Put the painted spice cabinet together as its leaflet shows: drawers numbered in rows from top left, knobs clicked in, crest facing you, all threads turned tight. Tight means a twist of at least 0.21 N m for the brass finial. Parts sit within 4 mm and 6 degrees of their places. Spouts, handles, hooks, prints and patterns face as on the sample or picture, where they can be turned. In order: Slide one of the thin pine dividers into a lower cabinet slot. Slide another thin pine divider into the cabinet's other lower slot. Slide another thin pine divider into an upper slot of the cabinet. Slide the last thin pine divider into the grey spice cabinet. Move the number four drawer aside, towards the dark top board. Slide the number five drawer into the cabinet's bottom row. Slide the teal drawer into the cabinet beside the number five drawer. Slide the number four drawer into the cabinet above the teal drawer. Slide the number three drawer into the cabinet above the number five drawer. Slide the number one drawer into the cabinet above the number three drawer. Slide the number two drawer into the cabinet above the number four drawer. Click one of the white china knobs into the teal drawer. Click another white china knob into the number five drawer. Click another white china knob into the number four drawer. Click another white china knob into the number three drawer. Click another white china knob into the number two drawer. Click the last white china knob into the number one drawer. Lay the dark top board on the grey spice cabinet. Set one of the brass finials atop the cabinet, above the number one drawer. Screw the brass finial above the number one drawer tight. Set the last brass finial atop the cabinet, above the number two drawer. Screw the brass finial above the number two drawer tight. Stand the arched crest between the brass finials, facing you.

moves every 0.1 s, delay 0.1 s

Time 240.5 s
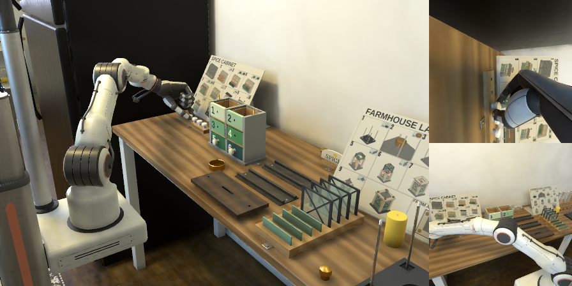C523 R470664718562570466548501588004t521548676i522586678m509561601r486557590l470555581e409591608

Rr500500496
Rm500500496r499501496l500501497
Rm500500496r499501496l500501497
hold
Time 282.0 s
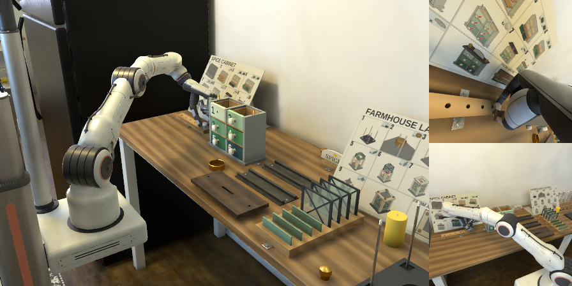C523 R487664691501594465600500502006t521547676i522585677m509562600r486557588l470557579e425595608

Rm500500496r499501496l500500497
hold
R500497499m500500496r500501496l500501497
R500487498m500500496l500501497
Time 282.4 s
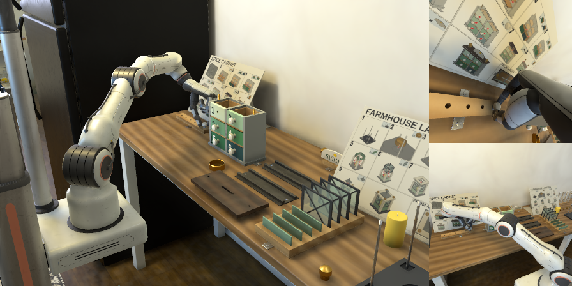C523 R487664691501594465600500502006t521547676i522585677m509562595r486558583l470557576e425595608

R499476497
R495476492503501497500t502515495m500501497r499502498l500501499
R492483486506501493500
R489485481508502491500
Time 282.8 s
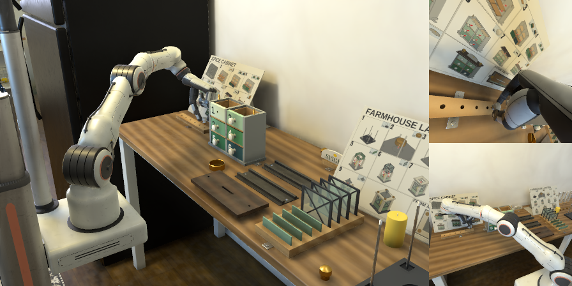C523 R487657690502594467600498502006t521547676i522585677m509563591r486559580l469559573e424591606

R487488477509502489500
R486491475510502488500
R484492472510502487500
R484492471511503486500
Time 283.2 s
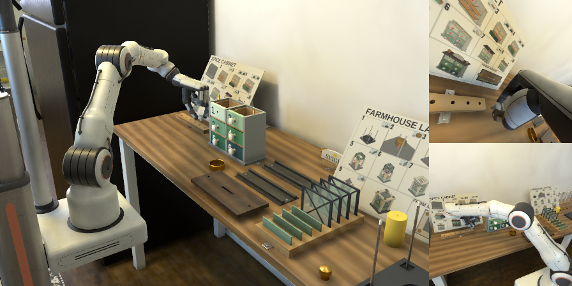C523 R482652682517596480598482498006t521547676i522585678m509564589r485560580l469559572e416572592

R485492471511503486500
R486491469510503486500
R487490467510503487500
R487490465510504487500
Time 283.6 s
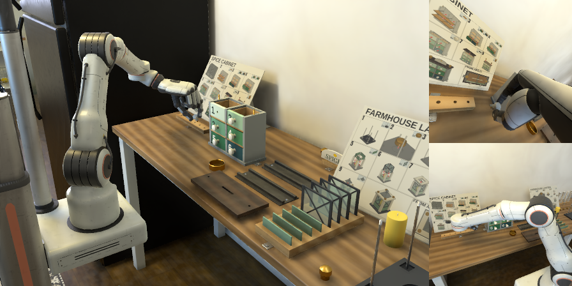C523 R477648670537593496592462490006t521547676i522585678m509564589r485560580l469559572e409560577

R489488462510504486500
R492487462510504486500
R496486462511504486500
R500488465510504486500
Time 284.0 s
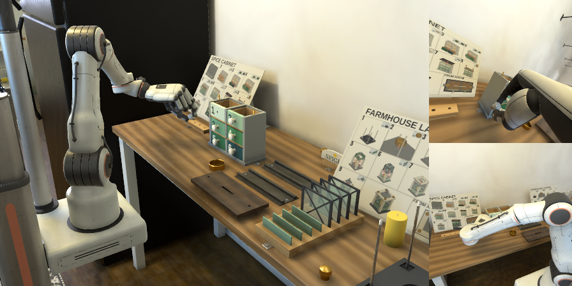C523 R473642656556582509582447478006t521547676i522585678m509564589r485560580l469559572e405554564

R504492470510504486500
R507494475510504486500
R511496479510504486500
R513498482511504486500
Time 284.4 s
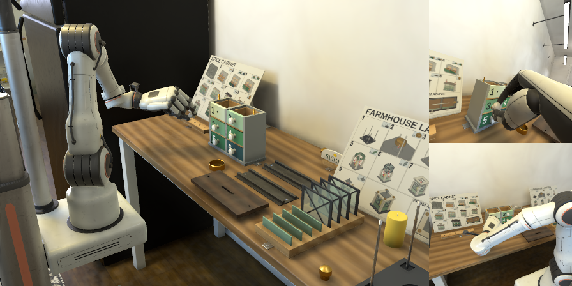C523 R475637643572566519568436466006t521547676i522585678m509564589r485560580l469559572e404552558

R515499485511504486500
R516499486511504486500
R517500487511504485500
R518501488511504485500
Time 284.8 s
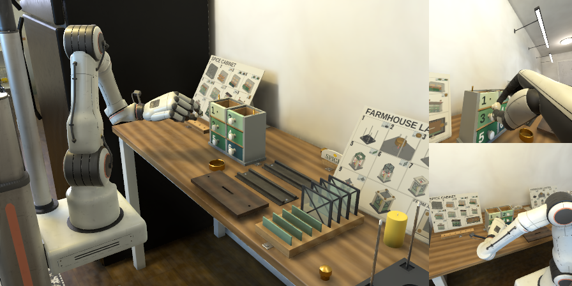C523 R481635637585547525553430452006t521547676i522585678m509564589r485560580l469559572e405554564

R518501491510503487500
R518501495508502490500
R515500499505502494500
R511500502
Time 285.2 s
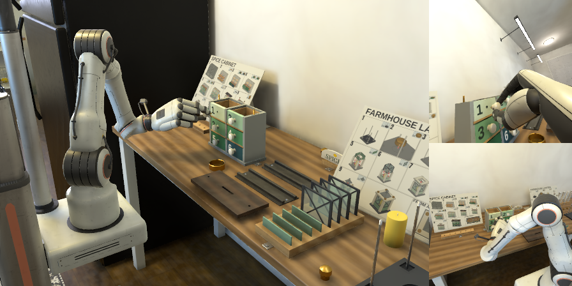C523 R489635633592526528538429440006t521547676i522585678m509564589r485560580l469559572e409559574

hold
R501499500
hold
hold
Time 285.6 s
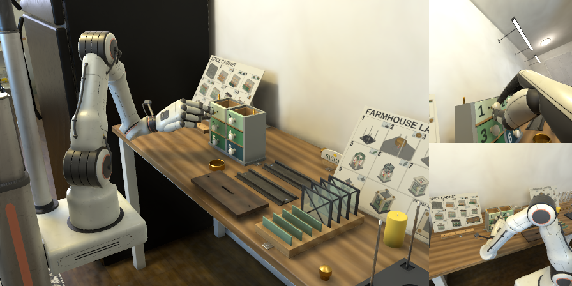C523 R492635634593524527536430439006t521547676i522585678m509564589r485560580l469559572e411560577

R501499499
R502500500
R503500501500500499500
R503500501501500499500
R504500500
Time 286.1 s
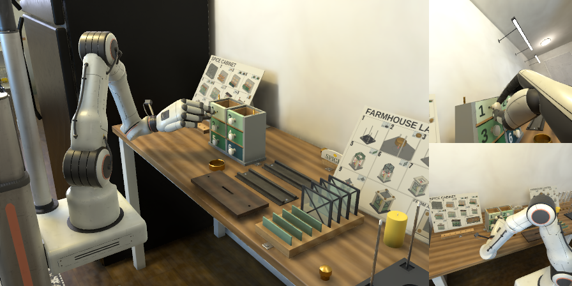C523 R492635635593523527535429439006t521547676i522585678m509564589r485560580l469559572e411561577

R504500501t503514496r500501499
R503500501
R503499501
R503499501
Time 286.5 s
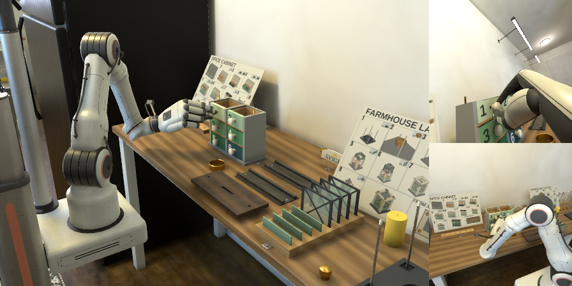C523 R494635636594523527535430438006t522547676i522585678m509564589r486561579l469559572e412561578

R500499499
hold
hold
hold
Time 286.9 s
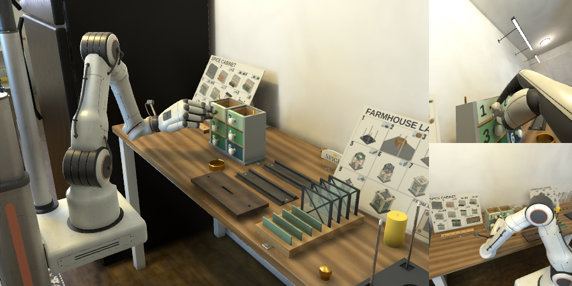C523 R494635636594523527535430438006t522547676i522585678m509564589r486561579l469559572e412561578

hold
hold
R497499498
R495499496
R496499496
